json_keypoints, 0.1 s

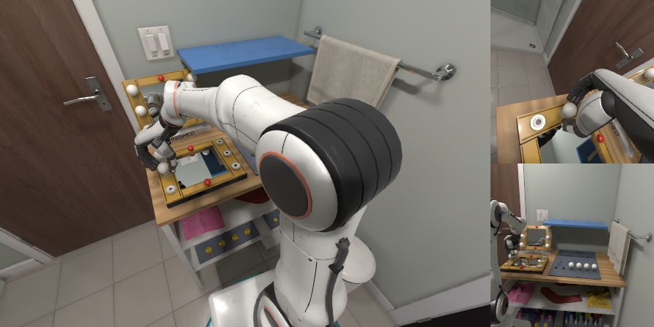R 569 237 88, 0 -1 -100, 61 79 -1, 49, tips 22 31 177, 34 102 178, 9 102 178, -14 57 94, -30 56 85. Base. Head -20 45. Camera 18 130 584, 67 -24 -71, -34 -94 0
{"arm": {"points": [569.4, 238.2, 207.5, 547.9, 209.2, 88.0, 590.4, 263.9, 87.1], "thumb": [21.6, 31.0, 176.6], "index": [34.2, 101.7, 177.9], "middle": [9.3, 101.5, 178.1], "ring": [-13.8, 57.0, 93.8], "little": [-30.1, 55.7, 84.6]}, "base": [0.0, 0.0, 0.000], "head": [-0.342, 0.784]}

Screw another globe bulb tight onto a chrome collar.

{"arm": {"points": [570.2, 237.1, 207.7, 555.8, 204.9, 87.9, 583.1, 268.3, 87.4], "thumb": [21.4, 30.6, 176.7], "ring": [-13.8, 57.0, 94.0], "little": [-30.4, 55.7, 84.8]}, "base": [0.1, 0.0, 0.000], "head": [-0.341, 0.784]}
